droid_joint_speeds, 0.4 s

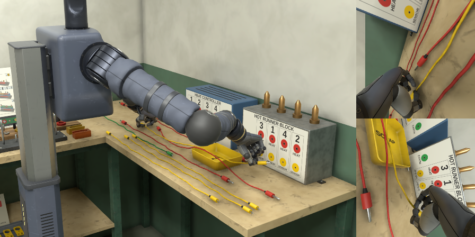R joints 47 57 -72 106 22 -50 21, 565 -285 912, 28 -39 -87, 81 59 0, 0, tips 17 38 107, 19 52 109, 7 44 68, -10 41 60, -21 40 55. L joints 71 67 -116 100 11 -56 71, 492 467 853, 0 52 -85, -100 0 0, 6, tips 18 -32 106, 18 -62 108, 6 -43 74, -10 -40 66, -21 -39 60. Torso joints 791. Base. Camera -403 -1475 1542, 46 84 -29, 87 -49 0

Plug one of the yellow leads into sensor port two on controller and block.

[0.00, 0.00, 0.00, 0.00, 0.00, 0.00, 0.00, 1.00, 0.002, 0.006, -0.005, 0.000, -0.006, -0.005, 0.000, 0.000, -0.003, 0.000, 0.003, -0.003, 0.000, 0.000, 0.000, -0.01, -0.01, 0.00, -0.02, -0.01, 0.01, 0.01, 0.94, 0.000, 0.000, 0.000, 0.000, 0.000, 0.000, 0.000, 0.000, 0.000, 0.000, 0.000, 0.000, 0.000, 0.000, 0.000, 0.000, 0.000, 0.000, 0.000]
